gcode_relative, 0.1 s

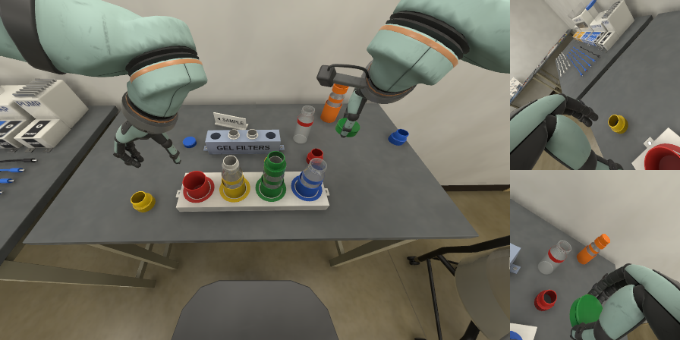R 463 -196 210, 0 0 -100, 89 -45 0, 36, tips 13 10 104, 18 58 105, 3 59 105. L 387 194 183, 0 -1 -100, 1 -100 1, 63, tips 12 -1 104, 17 -77 106, 3 -77 105. Base. Head 0 43. Camera 172 0 443, 59 0 -81, 0 -100 0

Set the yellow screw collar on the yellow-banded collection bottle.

T1 G91 G1 X-5.0 Y22.1 Z-0.2 A0.1 B0.0 C2.2 S21.0
T2 G91 G1 X-1.2 Y18.1 Z-15.7 A0.0 B0.0 C3.2 S62.6
